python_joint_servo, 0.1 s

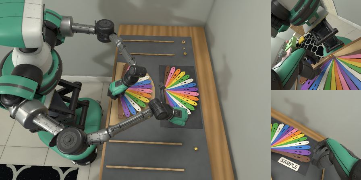R joints 97 37 -76 65 74 -60 33, 726 -192 925, -1 22 -97, 100 0 -1, 21, tips 15 29 124, 24 65 125, 7 65 125, -10 40 66, -21 39 60. L joints 96 6 -82 69 118 -102 -107, 440 -65 884, 2 -8 -100, 99 12 1, 20, tips 15 -29 124, 24 -64 125, 6 -64 125, -10 -40 66, -21 -39 59. Torso joints 179. Base. Camera 557 -574 1768, -3 52 -85, 100 4 -1
right.servo_j([1.687, 0.642, -1.334, 1.136, 1.294, -1.046, 0.578])
right.gripper.move(0.021)
right.move_thumb(0.015, 0.029, 0.124)
right.move_index(0.024, 0.065, 0.125)
right.move_middle(0.007, 0.065, 0.125)
right.move_ring(-0.010, 0.040, 0.066)
right.move_little(-0.021, 0.039, 0.060)
left.servo_j([1.668, 0.105, -1.437, 1.197, 2.056, -1.785, -1.871])
left.gripper.move(0.020)
left.move_thumb(0.015, -0.029, 0.124)
left.move_index(0.024, -0.064, 0.125)
left.move_middle(0.006, -0.064, 0.125)
left.move_ring(-0.010, -0.040, 0.066)
left.move_little(-0.021, -0.039, 0.059)
torso.move(0.179)
base.move(0.000, 0.000, 0.000)

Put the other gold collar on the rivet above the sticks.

right.move_ring(-0.010, 0.040, 0.065)
left.servo_j([1.671, 0.104, -1.433, 1.196, 2.058, -1.789, -1.869])
left.move_thumb(0.015, -0.030, 0.124)
left.move_middle(0.006, -0.065, 0.126)
